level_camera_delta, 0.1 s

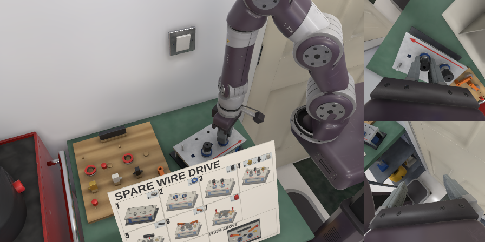R 680 696 861, -66 74 9, 23 9 97, 94. L 137 779 578, 1 100 -1, -57 0 -82, 24. Base. Camera 884, 0 77 63, 100 0 0

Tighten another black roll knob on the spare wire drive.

R499500500 L500500500501557500476 B500500500
